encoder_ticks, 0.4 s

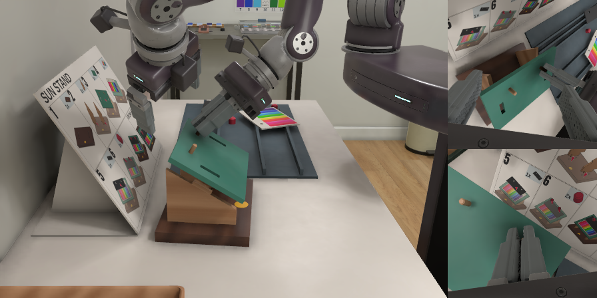R joints -34 38 9 119 -139 41 -37, 513 4 153, 78 1 -62, 29 -90 34, 6. L joints 4 55 18 32 -143 -89 -62, 587 95 231, -16 -61 -77, -75 -43 50, 94. Torso joints 716. Base. Camera 711 793 443, -27 -88 -38, -96 29 1
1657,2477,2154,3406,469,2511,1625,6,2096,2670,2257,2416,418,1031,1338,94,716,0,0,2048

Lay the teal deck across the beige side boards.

1673,2492,2169,3397,430,2521,1659,0,2096,2670,2257,2416,418,1031,1338,94,717,0,0,2048
